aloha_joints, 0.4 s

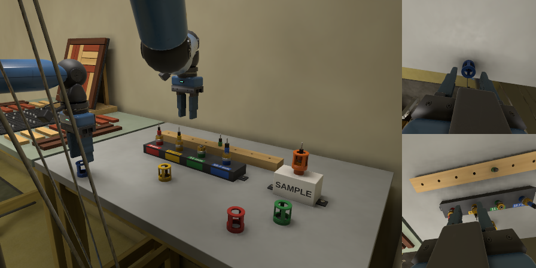R joints -33 30 69 0 -99 33, 526 76 988, 0 0 -100, 0 -100 0, 37. L joints -8 -36 125 0 -89 7, 211 198 910, 0 0 -100, -1 -100 0, 54. Torso joints 830. Base. Camera -167 -515 1203, 76 58 -30, 61 -79 0
[-0.136, -0.632, 2.175, 0.000, -1.546, 0.129, 0.58, -0.580, 0.521, 1.209, 0.001, -1.727, 0.581, 0.39, 0.830, 0.000, 0.000, 0.000]

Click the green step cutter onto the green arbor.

[-0.137, -0.631, 2.175, 0.000, -1.547, 0.130, 0.58, -0.417, 0.559, 1.107, -0.002, -1.663, 0.418, 0.39, 0.830, 0.000, 0.000, 0.000]
